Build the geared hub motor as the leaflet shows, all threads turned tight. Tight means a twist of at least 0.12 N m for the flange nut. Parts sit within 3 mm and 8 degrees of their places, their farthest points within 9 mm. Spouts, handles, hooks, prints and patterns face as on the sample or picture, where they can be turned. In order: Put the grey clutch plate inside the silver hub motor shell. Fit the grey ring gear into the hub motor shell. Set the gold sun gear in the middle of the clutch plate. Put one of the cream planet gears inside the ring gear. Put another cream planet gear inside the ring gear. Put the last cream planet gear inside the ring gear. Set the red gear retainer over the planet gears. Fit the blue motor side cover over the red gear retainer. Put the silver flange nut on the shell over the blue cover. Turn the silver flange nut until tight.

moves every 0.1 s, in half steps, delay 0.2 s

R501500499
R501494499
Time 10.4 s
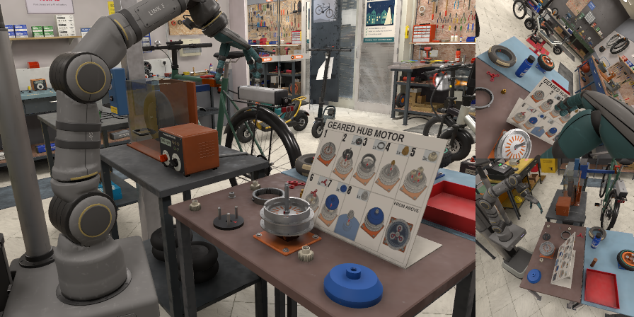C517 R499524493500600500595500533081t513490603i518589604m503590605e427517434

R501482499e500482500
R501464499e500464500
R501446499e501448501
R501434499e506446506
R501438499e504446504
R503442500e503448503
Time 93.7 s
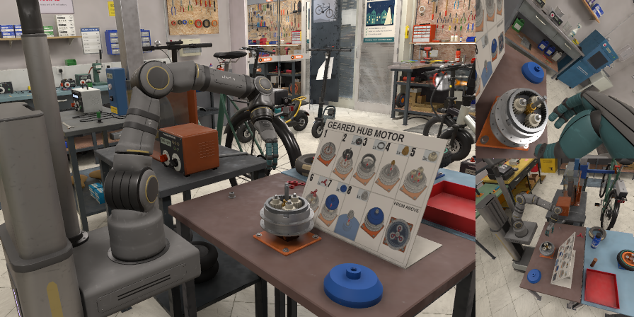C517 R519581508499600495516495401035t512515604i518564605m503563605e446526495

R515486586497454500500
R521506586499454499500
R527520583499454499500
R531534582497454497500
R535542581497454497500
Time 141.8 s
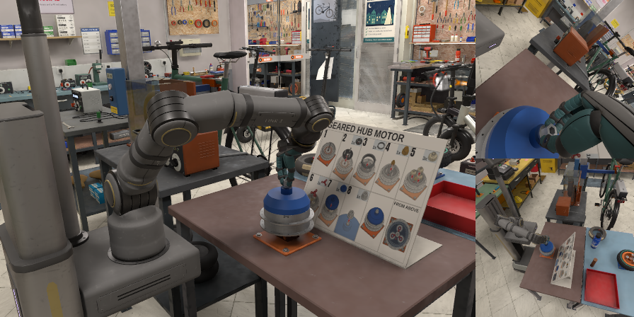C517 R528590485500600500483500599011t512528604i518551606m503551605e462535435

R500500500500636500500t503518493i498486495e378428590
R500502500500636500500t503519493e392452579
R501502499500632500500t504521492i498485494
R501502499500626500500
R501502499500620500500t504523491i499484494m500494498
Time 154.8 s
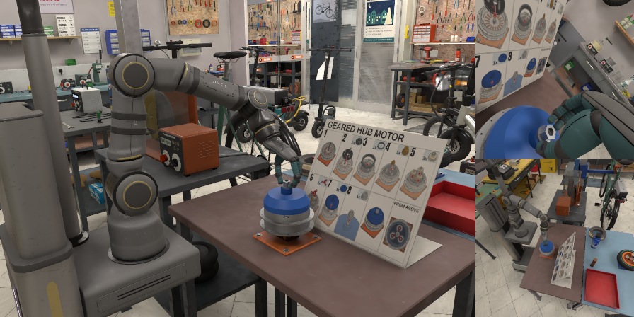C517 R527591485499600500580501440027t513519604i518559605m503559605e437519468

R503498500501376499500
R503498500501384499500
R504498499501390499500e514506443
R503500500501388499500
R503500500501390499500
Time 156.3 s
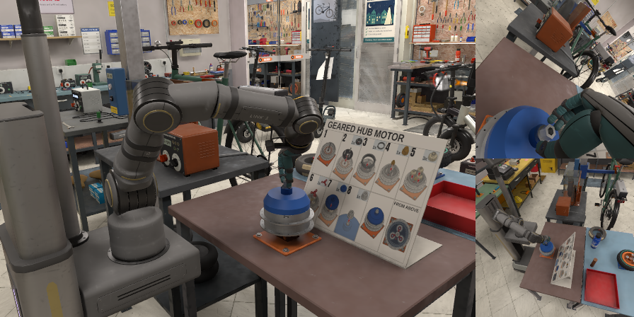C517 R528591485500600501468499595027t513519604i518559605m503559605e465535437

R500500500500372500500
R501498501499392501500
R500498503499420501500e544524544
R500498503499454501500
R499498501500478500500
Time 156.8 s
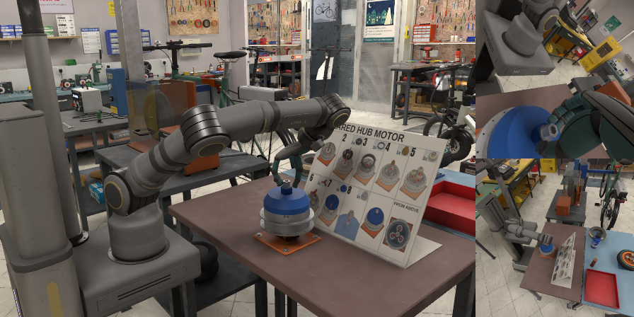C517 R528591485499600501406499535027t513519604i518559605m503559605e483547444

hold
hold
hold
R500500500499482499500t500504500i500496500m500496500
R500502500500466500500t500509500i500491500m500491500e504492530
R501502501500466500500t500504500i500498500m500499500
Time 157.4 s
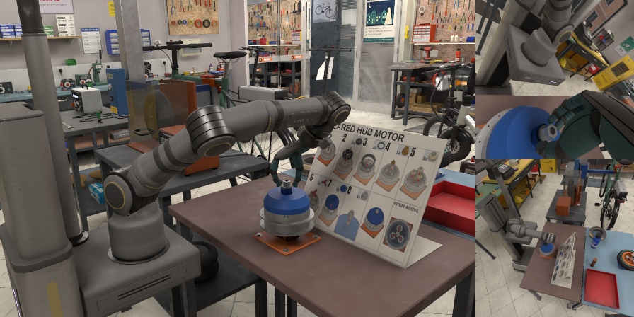C517 R528591485499600500404499529027t513519604i518559605m503559605e484547446

Rt501513497i500492498m500496499
Rt501507498i500496498m500499499
Rt500505499
Rt500505499i500495499m500498500
R500500500500504500500t500506498
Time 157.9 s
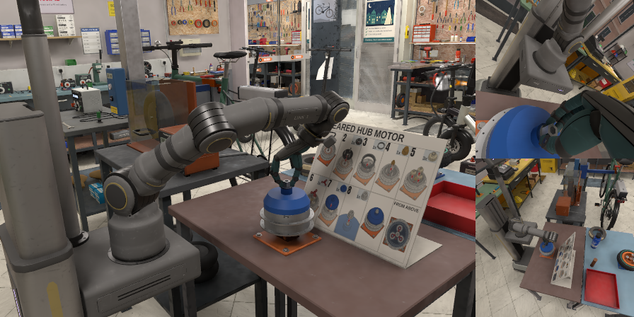C517 R528591485499600500401499513013t513528604i518553605m503553605e485547450

R500500500500522500500t500508498i499494499
R500500500500546500500t501509497i499492498m500496499e482484484
R500500500499580499500t501510497
R500500500500606500500t502511496i500491497m501495498
R500500500500624500500t502513496i500491497e425448456
R500500500500630500500t502514496i499490497
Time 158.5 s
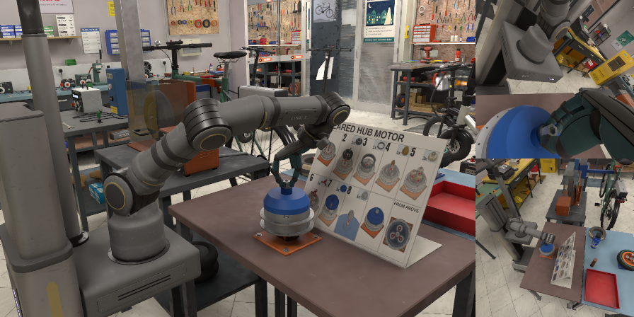C517 R528591485500600500413500549011t513528604i518552605m503552605e480543446

R500500500499632501500t502515495m500494498
R500500500500632500500t502516494i499489496e388424512
R500500500500632500500t503517494m500494497
R500498503500632500500t503518493i500488496
R499498501499626501500e389434633
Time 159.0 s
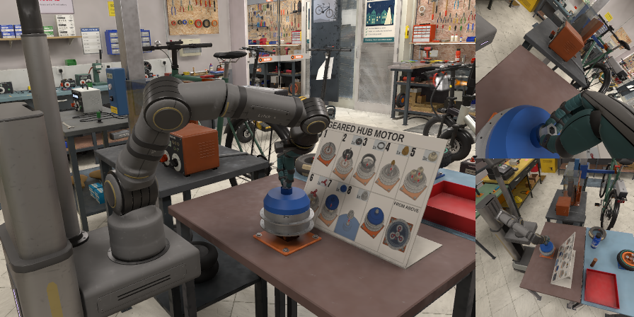C517 R528591485500600500490500599011t513528604i518551605m503551605e459528443

R499502501499622501500t503520492i499487495m501494497
R500504500499620501500t504521491m501493497e420484729
R501504501499626501500
R501502499497628500500t506523490i498486494m500492497
R501502499497630500500e436572679
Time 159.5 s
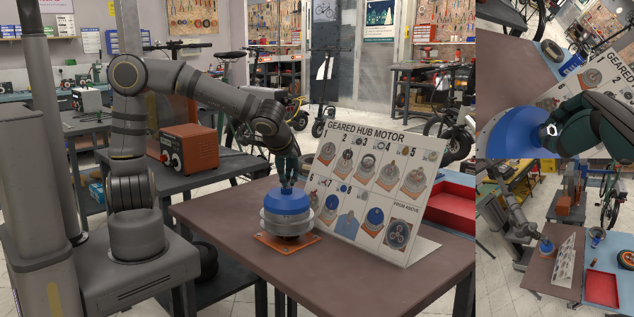C517 R528591485499600500573500569010t512528604i519551605m504552605e439520480

R500500500497630500500t505525489i498484494
R501500501499632501500
R501500501499632501500t503527487i499482492m501492496
R503500500499632501500
R503500500497632500500t503525488i499483493m501493496
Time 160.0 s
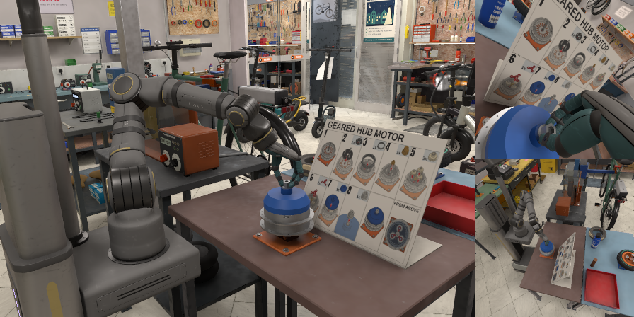C517 R527591485499600501598501480010t514529604i517551605m503550605e429541516

R503500500497632500500
R503498500499634501500t502525489i500484494m501493497
R501498499500634500500e603578513
R501498499500618500500
R501498499500596500500t504524489i500486494
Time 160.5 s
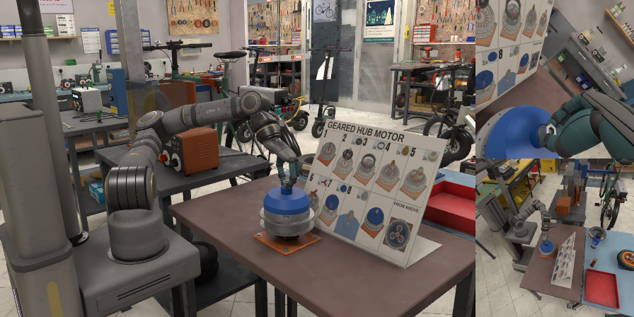C517 R528591485500600500540501408010t512528604i517550605m503551605e443566530

R501498499500562500500t505523490i499488495m500493497
R500498497501534501500t507522491
Rt509521492i498490496m500494497
hold
Rt510521492i499491496
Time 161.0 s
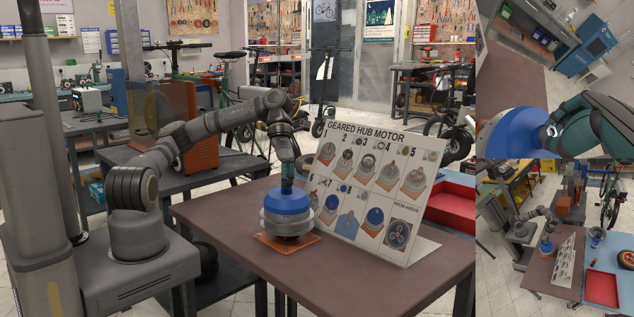C517 R528592485500600500495500400010t508527604i518549605m503551605e454571528

hold
hold
R501496499501510501500t510522491i499490496
R501496499500530500500t510525490i499489496m501494497
R501498499501560501500t511525489i499488495m501493497e548488477
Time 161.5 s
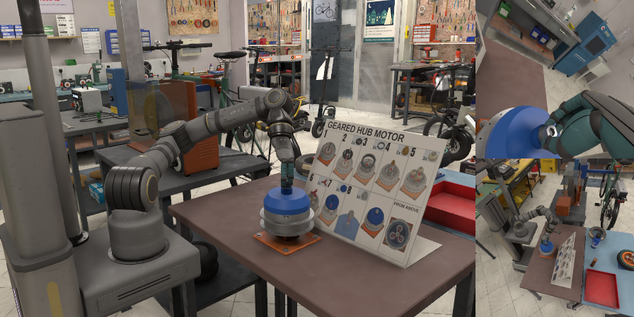C517 R528592485500600500494500400010t510527604i518549604m503551605e454571528

R501498499500588500500e564464462
R501498499501594501500e565446452
R501496499501586501500t513525489m500492496e554444449
R501496499501560501500
Re518474476
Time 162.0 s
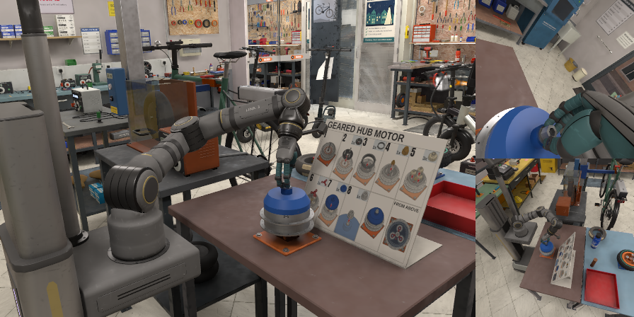C517 R528592485500600499444499417009t506528603i519549604m504551605e466564521

Rt518524489
hold
hold
Rt516523490m500493497
Rt509511497i498494498m500497498
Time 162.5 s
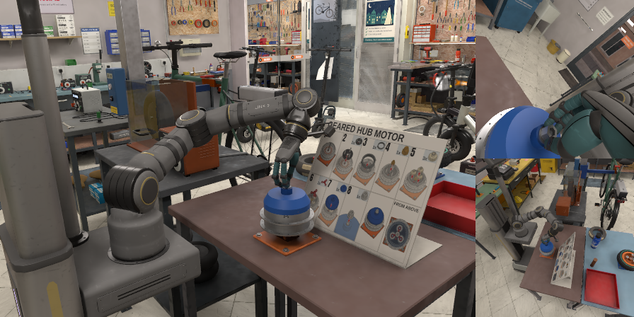C517 R528592485499600499433499426009t505529603i519549604m503551605e468562519

Rt500499500i500501500m501500500
Rm500501500
Rt501498500i501502500m500502500
Rt502498500i500503500m500503500
Rt502497500i500504500m500504500
Rt506492501i500507501m500507501
Rt508492501i499506501
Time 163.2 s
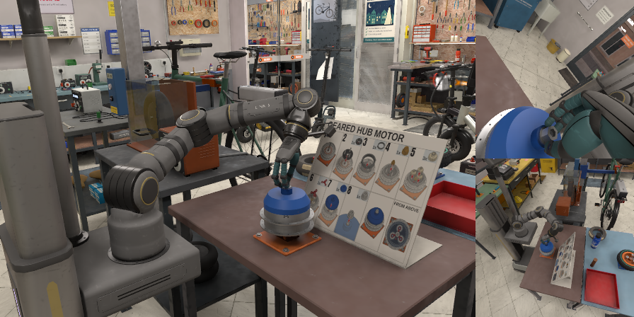C517 R528592485499600500432499426016t504525603i519552604m503554605e468561518

Rt507495501i499505501
Rt504499501
hold
Ri499501500
hold
hold
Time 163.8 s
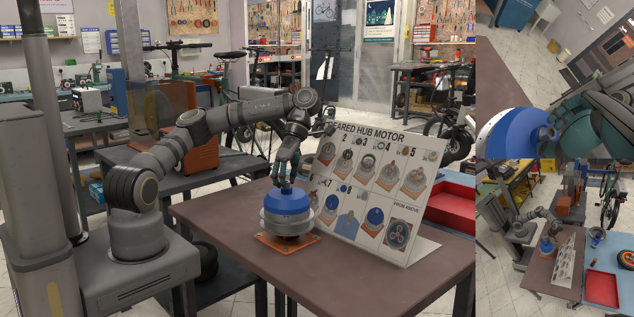C517 R528591485499600500433500426028t512519605i518559606m503559606e468561518

R500484500t500498500i500502500m500502500e497486494
R500468500t500492500i500508500m500508500e497468486
R497448497500494500500t500489500i500511500m500511500e489456483
R493436493500486500500
R486438489500472500500
R482448484500464500500
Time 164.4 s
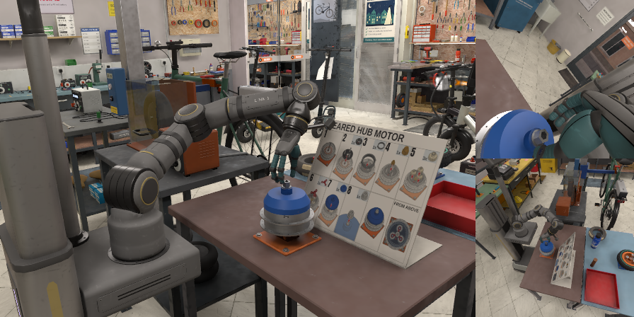C517 R527584485499600500435500424047t512510605i518569606m503569606e467555516

R477458483500458500500
R479462482500458500500
R480466483500462500500
R484472487500468500500
R490484493500480500500
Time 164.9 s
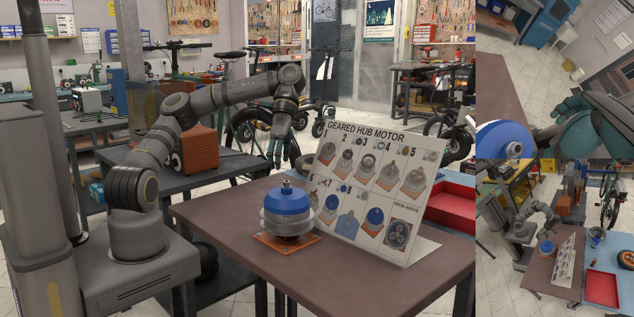C517 R523575481500600500458500409050t512508605i518571606m503571606e457548517

R496492496
hold
hold
hold
hold
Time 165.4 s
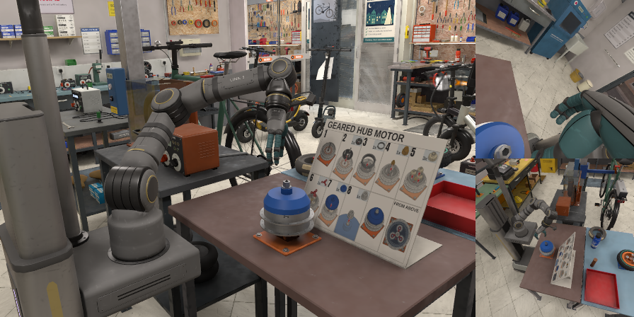C517 R522572480500600500466500406050t512508605i518571606m503571606e453546517

hold
hold
hold
hold
hold
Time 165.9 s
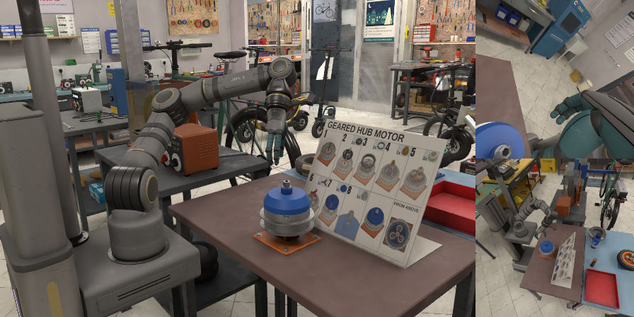C517 R522573480500600500466500406050t512508605i518571606m503571606e453546517

done
